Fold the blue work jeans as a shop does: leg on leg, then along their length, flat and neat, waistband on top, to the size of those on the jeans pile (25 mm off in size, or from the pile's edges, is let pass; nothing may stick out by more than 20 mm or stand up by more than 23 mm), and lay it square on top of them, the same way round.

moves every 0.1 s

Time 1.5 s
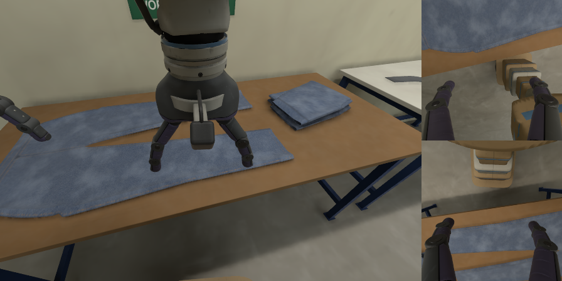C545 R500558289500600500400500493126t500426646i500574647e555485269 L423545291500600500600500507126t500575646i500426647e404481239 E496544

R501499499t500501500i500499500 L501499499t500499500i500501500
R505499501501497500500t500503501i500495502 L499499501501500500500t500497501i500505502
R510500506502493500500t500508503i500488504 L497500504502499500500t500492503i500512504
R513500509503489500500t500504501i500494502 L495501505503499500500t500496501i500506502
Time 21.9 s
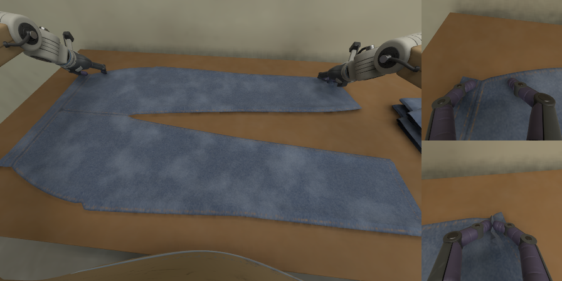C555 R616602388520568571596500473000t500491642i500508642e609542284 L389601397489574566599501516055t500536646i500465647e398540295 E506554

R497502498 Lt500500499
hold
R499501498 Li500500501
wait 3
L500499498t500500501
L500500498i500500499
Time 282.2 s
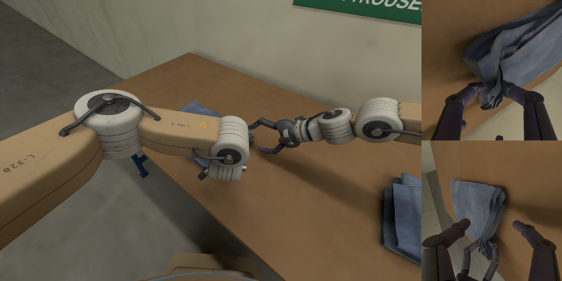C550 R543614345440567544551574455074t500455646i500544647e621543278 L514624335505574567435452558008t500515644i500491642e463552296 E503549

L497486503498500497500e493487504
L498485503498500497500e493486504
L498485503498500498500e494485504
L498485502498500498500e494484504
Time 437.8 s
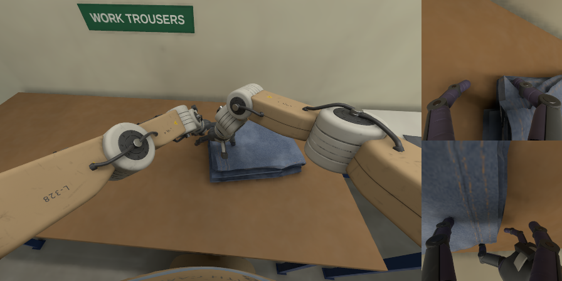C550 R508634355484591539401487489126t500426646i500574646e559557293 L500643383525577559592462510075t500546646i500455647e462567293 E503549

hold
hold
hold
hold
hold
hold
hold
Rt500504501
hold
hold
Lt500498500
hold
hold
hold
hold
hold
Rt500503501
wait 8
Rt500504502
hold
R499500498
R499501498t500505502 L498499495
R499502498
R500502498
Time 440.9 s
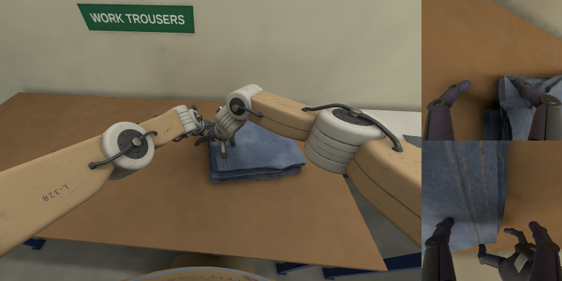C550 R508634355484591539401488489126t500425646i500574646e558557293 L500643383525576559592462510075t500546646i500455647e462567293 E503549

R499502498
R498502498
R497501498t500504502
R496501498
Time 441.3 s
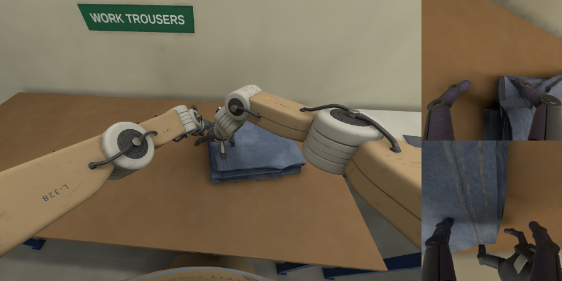C550 R507634355485591539401488489126t500424646i500574646e558557293 L500643383525576559592462510075t500546646i500455647e462567293 E503549

R495501498t500505502
R495501497 Lt500498501
R495500497
R495500497
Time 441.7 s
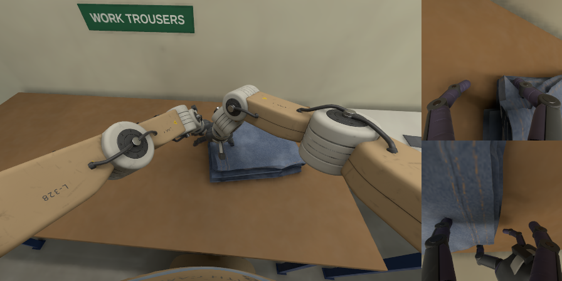C550 R506634355485591540401488489126t500423645i500574646e556557292 L500643383525576559592462510075t500546647i500455647e462567293 E503549

R495500498t500508503 Lt500498500
R495501498
R495500497
R495500497t500509503
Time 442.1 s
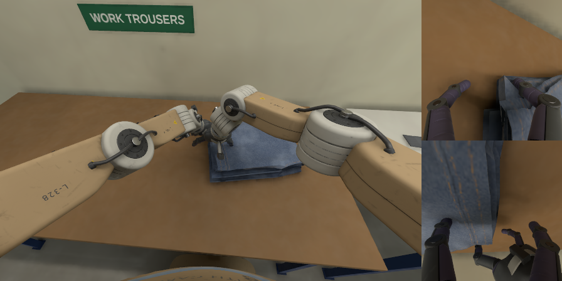C550 R505634355485591540401488490126t500423645i500574646e554557292 L500643383525576559592462510075t500546646i500455647e462567293 E503549

hold
Rt500509503
hold
Rt500509504
Rt500509504
Rt500510504
Rt500509503i500499501 Lt500498499
R498499498t500507502i500493502
R498497498t500513504i500481505
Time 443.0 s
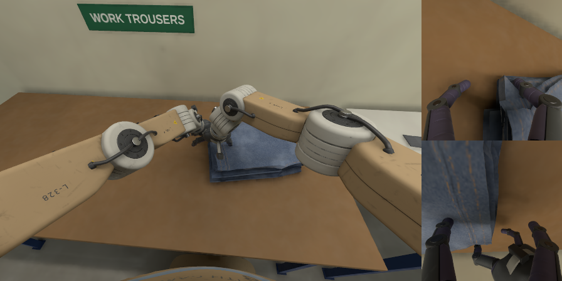C550 R505634355485591539401488489126t500425646i500572647e554557292 L500643383525577559592462510075t500546646i500455647e462567293 E503549

R498495497t500507502i500492502
R499493497t500520505i500474504 L498499495t500497500
R500492497t500502499i500505497
R500492497i500507496 Lt500497501
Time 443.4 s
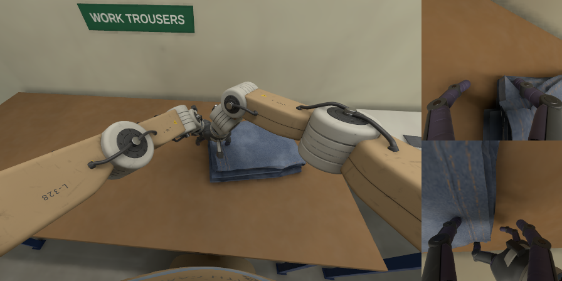C550 R504632355484591539401487489099t500437650i500553651e556556292 L500644383525577559592462510075t500547645i500455647e462567293 E503549

R501491497t500496497i500511496
R502491497t500500499i500503499
R502490497500499500500t500514502i500482502
R501491497501498499500t500506499i500497499 Lt500496500
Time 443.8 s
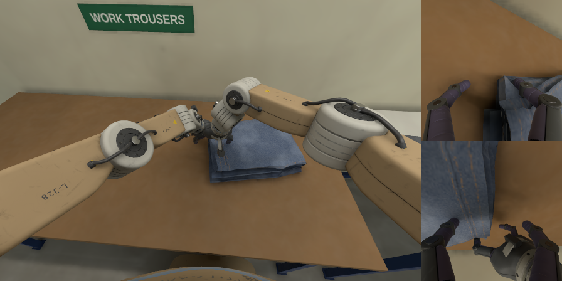C550 R505629354483590539402487489112t500434647i500562648e558554293 L500643383525576559592462510075t500547646i500455647e462567293 E503549

R501491496502496497500t500504499i500500499
R502491496502495496500i500504498
R503491495502494496500t500501499i500499499
R503491494502493495500t500502500i500497500
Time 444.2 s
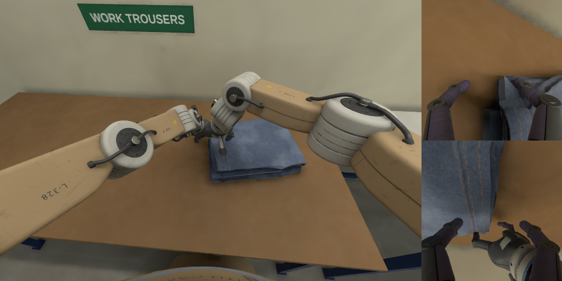C550 R505625353485590541402492481099t500442646i500557647e559553294 L500643383525576559592462510075t500546646i500455647e462567293 E503549

R505491492502491494500t500513501i500480501
R507491490503491494500t500505500i500496500e508490503
R510491487503490493500i500499499e512491503
R512490485503489492500t500498499i500504499
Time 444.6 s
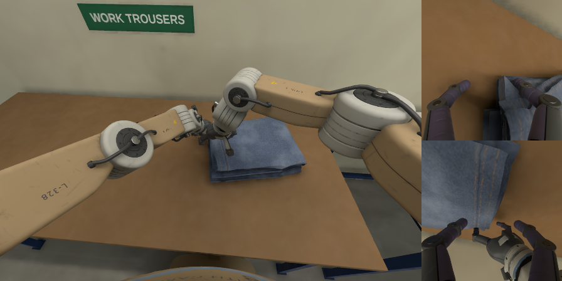C550 R508622349488590543405502468084t500448646i500549647e563549295 L500643383525576559592462510075t500546646i500455647e462567293 E503549

R514490483503488492500t500501500i500499500
R514491482504488492500t500503500i500498500
R514492481504487491500t500512500i500482499e514487502
R514493481504486490500t500505500i500496500e510482501
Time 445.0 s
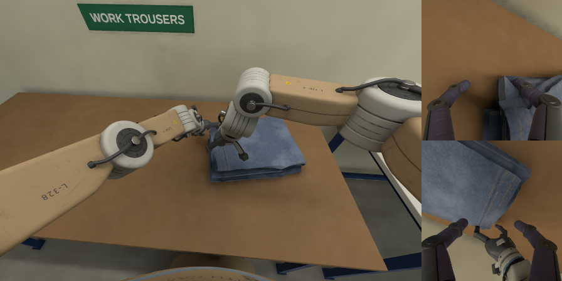C550 R514618342490588546414516451076t500453646i500544647e571545296 L500643383525576559592462510075t500546646i500455647e462567293 E503549

R512493481504486490500i500498500e507480500
R510495481504486490500t500499500i500502500e503477500
R507497482504485490500t500501500i500499500e499480499 Le500502499
R504498484504485489500t500503500i500497500e494481498
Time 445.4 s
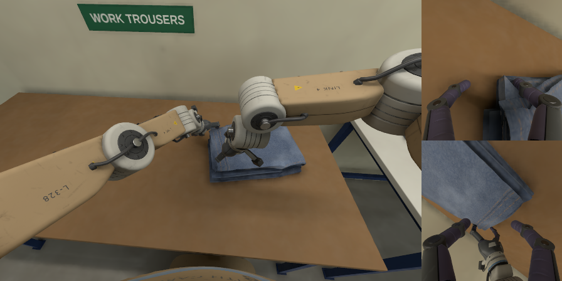C550 R519617335492586551431532435070t500455646i500542647e573536296 L500644383525576559592462510075t500546646i500455647e462567293 E503549

R502501485504485489500t500505500i500496500e491485498
R502503485504485489500t500505500i500496500
R501505484504486490500t500505500i500496500
R501507485504486490500t500502500i500498500
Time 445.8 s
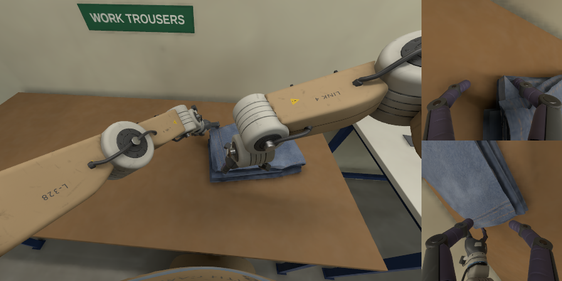C550 R520618329494583555453546425060t500461646i500537647e569532296 L500643383525576559592462510075t500546646i500455647e462567293 E503549

R500509485504486491500t500511498i500483497
R501511486504487491500t500502499i500497499
R501511488504488492500t500500501i500502500
R500511489504489492500t500497501
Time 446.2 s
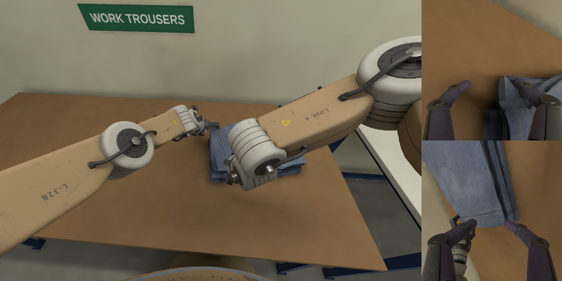C550 R521622324494581558473555421047t500466645i500529646e565534295 L500643383525576559592462510075t500546646i500455647e462567293 E503549

R500511490503489492500i500504501
R500510492503490493500
R500508494503491494500
R500507496503492495500
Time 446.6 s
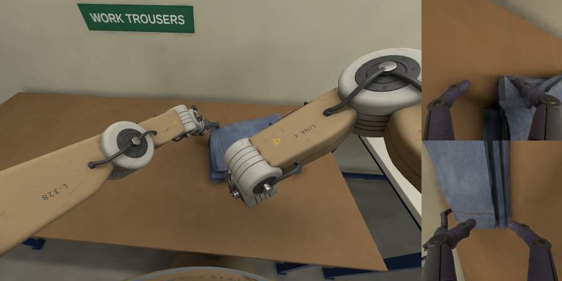C550 R521628320493578562494561421054t500464646i500535647e561538295 L500643383525576559592462510075t500546646i500455647e462567293 E503549

R500506498502493496500
R500505499502494496500
R500505500502496496500
R499504501501497498500
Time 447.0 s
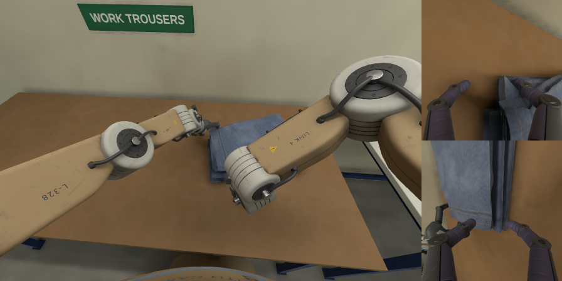C550 R521631320492577564505564423054t500464646i500535647e560540295 L500643383525576559592462510075t500546646i500455647e462567293 E503549

R499504501500498499500
R500504502
R500503503
R500502503
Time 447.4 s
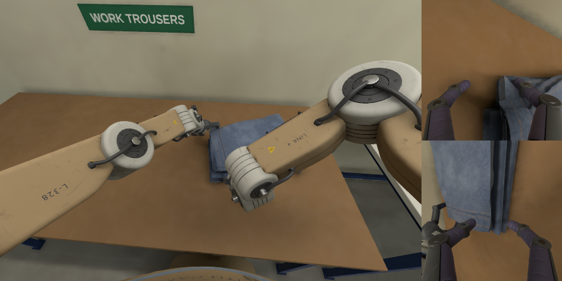C550 R521633322491577563507564423054t500464646i500535647e561541295 L500643383525576559592462510075t500546646i500455647e462567293 E503549

R499502503e507507500
R499502503e509510501 Le500501499
R500502504
R499502504
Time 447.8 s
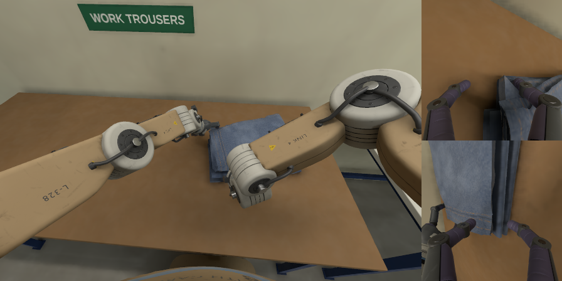C550 R520635324492577563507564423054t500464646i500535647e563544296 L500644383525576559592462510075t500546646i500455647e462567293 E503549

R499501502
Lt500496501
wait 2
Lt500496500
hold
R499499499
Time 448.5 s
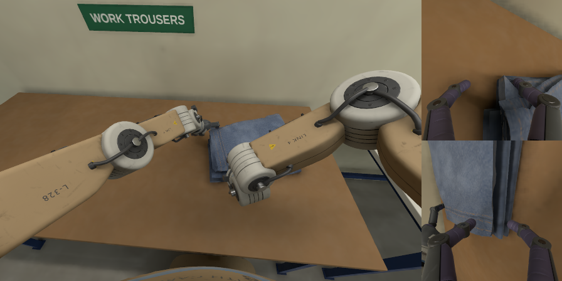C550 R520635325491577563507564423054t500464646i500535647e563545296 L500644383525576559592462510075t500546647i500455647e462567293 E503549

R499499500
hold
R499498499 Lt500496499
hold
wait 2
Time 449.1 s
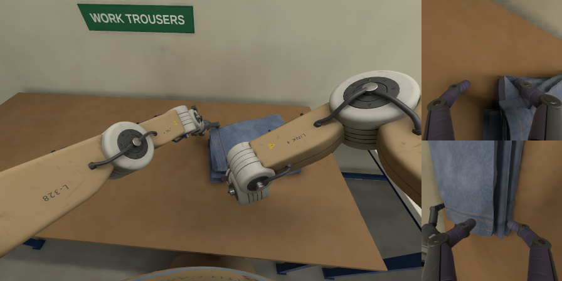C550 R520635325491577563507564423054t500464646i500535647e563545295 L500644383525576559592462510075t500546646i500455647e462567293 E503549

R499499501501500499500
R499498504501500498500
R499498507
R499498508
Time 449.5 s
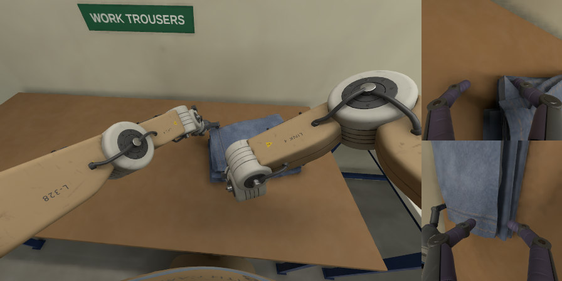C550 R519635327493577564508564424054t500464646i500535647e563545295 L500644383525576559592462510075t500546646i500455647e462567293 E503549

R499499508
R499499508 Lt500496501
R499499509
R498498509
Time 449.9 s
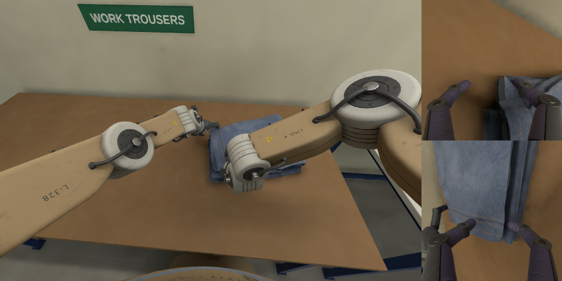C550 R519635332493577564509564424056t500464646i500537646e563545296 L500644383525576560592462510074t500546646i500455647e462567293 E503549

R499498510
R499500512 Lt500496500
R499501512i500494501
R500501512i500494501
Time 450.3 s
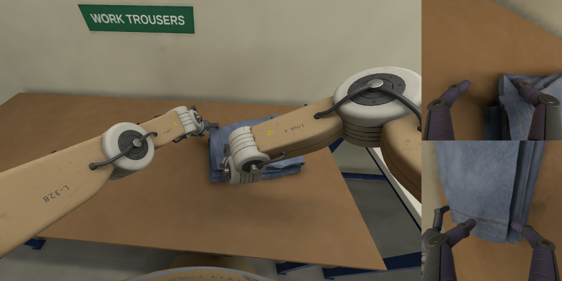C550 R518635335493578562509563422061t500464646i500542646e564544296 L500644383525577559592463510074t500545647i500455647e462567294 E503549

R500500511504500500500i500495501
R500498509506500500500t500502500i500495501
R500495502507500501500i500499500 Lt500498499
R500494499508500501500t500509498i500489498e501506500
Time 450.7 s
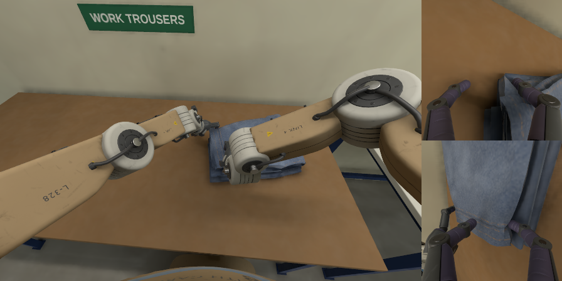C550 R518634338492574567508567426055t500466646i500537647e564544295 L500644383525577559592462510073t500544646i500455647e462567293 E503549

R500494500508500501500t500519495i500472493e500506499
R499494500507500501500t500501500i500497500e498505498 Lt500499500
R499495499507500500500t500494502e499507500
R500496499507500500500t500492502i500512503e501509500 Le499500501
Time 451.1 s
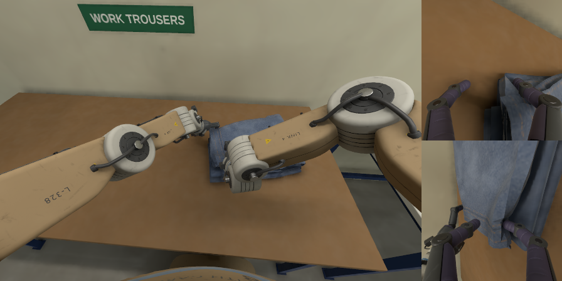C550 R518632339492567574508575434039t500472645i500527646e564547295 L500644383525577559592462510074t500545646i500455647e462568292 E503549

R500496499506500501500t500498501i500506502e501507499
R500497499505500501500i500500501 Le499501500
R500498499505501500500t500506499i500489498
R500498499504501500500t500501500i500498499 Lt500499501
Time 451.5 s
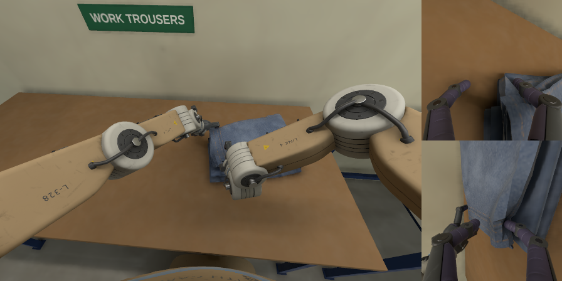C550 R518631339491560580507580441038t500473646i500528646e563550295 L500644383525577559592462510074t500545646i500455647e462567293 E503549

R500497499503500500500i500499500
hold
hold
Lt500499500
Lt500500499
Lt500501500
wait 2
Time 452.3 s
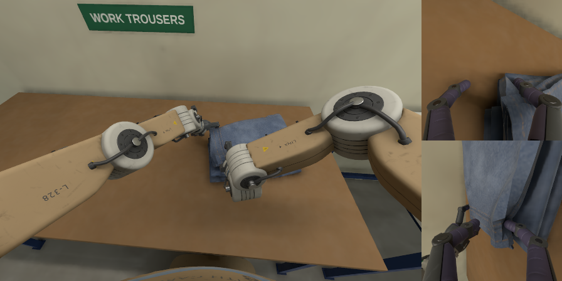C550 R518631339491558581507581442042t500471646i500530647e563551295 L500644383525577559592462510075t500546646i500455647e462567293 E503549

R500500498t500502500i500497500 Lt500499500
R500502498t500503500i500495499
R500502497t500508498i500487497
Rt500505500i500495500
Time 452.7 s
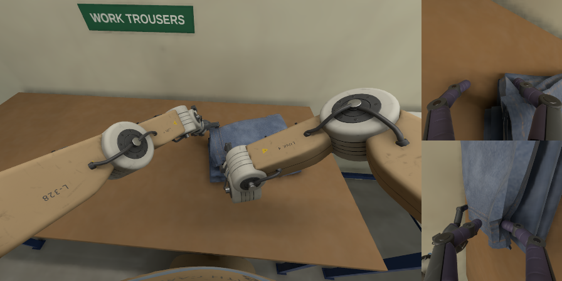C550 R518632339491558581507581442030t500477645i500523645e563551295 L500644383525577559592462510075t500546646i500455647e462567293 E503549

R500500497499500501500t500501500i500499500
R500501497t500503500i500496500
R501501497500500500500t500503500i500496500
R500501497i500494499e504505500
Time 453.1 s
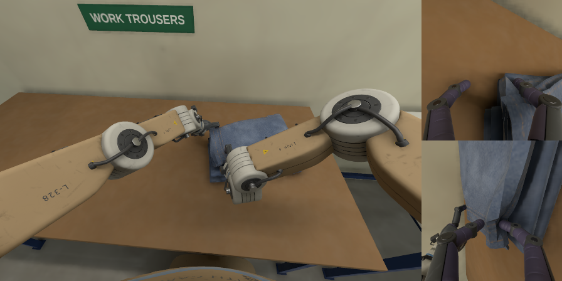C550 R518633338491559580506581441025t500479645i500521646e563552295 L500644383525577559592462510075t500546646i500455647e462567293 E503549

R500501497t500503501i500497501 Le500502499
R501500497t500501500i500497500
R500500497t500508497i500489496
R500501497t500514494i500479491 Lt500499501
